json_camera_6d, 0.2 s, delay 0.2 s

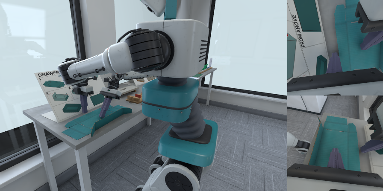R -245 117 893, -32 93 -20, -84 -18 51, 0. L -361 95 931, -4 94 34, 85 21 -48, 0. Base. Camera 415, 0 -95 -32
{"right": {"position": [-0.245, 0.117, 0.893], "rotation": [-0.436, -0.332, -0.836, -0.842, -0.178, 0.510], "gripper": 0.000}, "left": {"position": [-0.361, 0.095, 0.931], "rotation": [0.527, -0.269, 0.807, 0.849, 0.211, -0.484], "gripper": 0.000}, "base": [0.000, 0.000, 0.000]}

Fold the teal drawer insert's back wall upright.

{"right": {"position": [-0.245, 0.126, 0.896], "rotation": [-0.442, -0.323, -0.837, -0.840, -0.177, 0.512], "gripper": 0.005}, "left": {"position": [-0.355, 0.109, 0.930], "rotation": [0.527, -0.270, 0.806, 0.849, 0.203, -0.487], "gripper": 0.000}, "base": [0.000, 0.000, 0.000]}
